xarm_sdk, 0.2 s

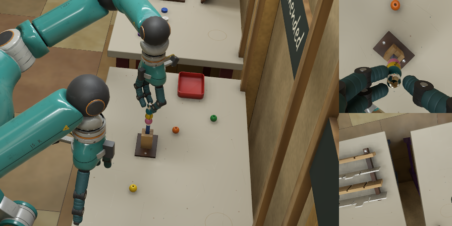R 497 -263 307, 0 0 -100, 0 100 0, 126, tips 0 -75 146, 12 74 147, -12 74 147. L 515 176 163, 1 0 -100, 76 -65 1, 15, tips 0 17 145, 12 -16 146, -12 -15 146. Base. Camera 741 -940 1150, -11 74 -66, 97 22 8
right.set_servo_cartesian([497.5, -262.5, 307.1, 179.9, 0.2, -180.0])
right.set_gripper_position(850)
right.move_thumb(0.0, -74.9, 145.6)
right.move_index(11.5, 73.6, 146.7)
right.move_middle(-11.5, 73.6, 146.7)
left.set_servo_cartesian([514.7, 175.8, 163.3, 179.7, -0.2, 49.2])
left.set_gripper_position(104)
left.move_thumb(0.0, 16.8, 145.4)
left.move_index(11.5, -16.0, 146.5)
left.move_middle(-11.5, -15.4, 146.3)
base.move(0.0, 0.0, 0.0)

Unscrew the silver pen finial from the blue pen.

right.set_servo_cartesian([497.6, -262.6, 307.0, 179.9, 0.2, -180.0])
left.set_servo_cartesian([514.1, 174.9, 163.3, 179.7, -0.2, 21.7])
left.set_gripper_position(103)
left.move_thumb(0.0, 16.5, 145.4)
left.move_index(11.5, -15.3, 146.7)
left.move_middle(-11.5, -15.2, 146.3)
